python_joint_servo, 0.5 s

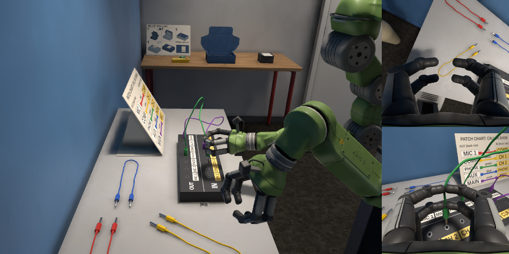R joints -7 -48 32 111 -51 -37 161, 483 -261 156, 92 -34 -19, -34 -94 0, 0, tips 18 -8 131, 18 6 131, -18 8 130, -18 -9 131. L joints -4 -47 80 97 45 -125 162, 459 167 210, 49 -5 -87, 34 -91 25, 23, tips 18 20 130, 18 -20 130, -18 -20 131, -18 20 131. Torso joints 713. Base. Camera 605 718 678, -7 -90 -43, -100 6 3
right.servo_j([-0.129, -0.829, 0.556, 1.930, -0.883, -0.641, 2.806])
right.gripper.move(0.000)
right.move_thumb(0.018, -0.008, 0.131)
right.move_index(0.018, 0.006, 0.131)
right.move_middle(-0.018, 0.008, 0.130)
right.move_ring(-0.018, -0.009, 0.131)
left.servo_j([-0.070, -0.823, 1.391, 1.695, 0.778, -2.173, 2.830])
left.gripper.move(0.023)
left.move_thumb(0.018, 0.020, 0.130)
left.move_index(0.018, -0.020, 0.130)
left.move_middle(-0.018, -0.020, 0.131)
left.move_ring(-0.018, 0.020, 0.131)
torso.move(0.713)
base.move(0.000, 0.000, 0.000)

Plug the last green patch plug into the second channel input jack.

right.servo_j([-0.116, -0.795, 0.513, 1.901, -0.937, -0.608, 2.849])
right.move_thumb(0.018, -0.002, 0.128)
right.move_index(0.018, -0.002, 0.126)
right.move_middle(-0.018, 0.000, 0.126)
right.move_ring(-0.018, -0.001, 0.126)
